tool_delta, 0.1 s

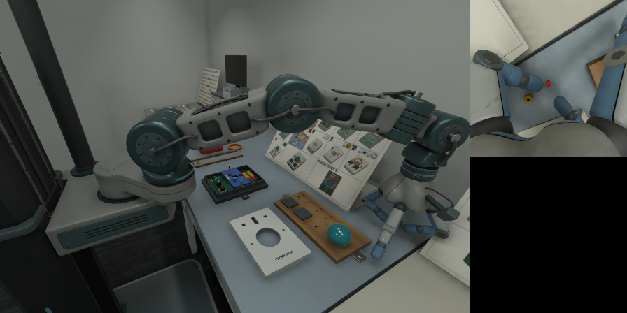R 383 406 389, 0 100 0, -66 0 75, 28, tips 0 -23 128, 124 0 138, 0 24 128, -124 0 138. Base. Camera 1224, -1 45 90, 100 2 0

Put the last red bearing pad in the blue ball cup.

R500501512500500500501t500500500i500500500m500499500r500500500 B500500500
